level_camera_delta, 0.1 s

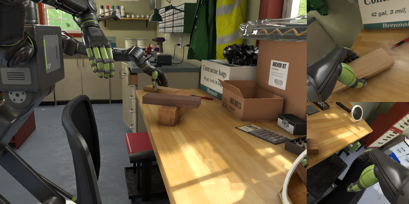R -155 116 820, 4 100 3, 48 1 -88, 89, tips 15 -5 124, 21 99 126, 4 99 125, -13 99 122, -27 98 106. L 44 282 1356, 26 94 -23, -67 0 -74, 68, tips 15 -5 125, 21 -88 125, 4 -88 125, -12 -87 122, -27 -92 108. Camera 1192, 0 26 97, 100 -1 0

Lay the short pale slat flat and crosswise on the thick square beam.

R500500500500500500499t500500500i500500500m500500500r500500500l500501499 L500500500500500500481t500493500i500499500m500507500r500505500l500509502
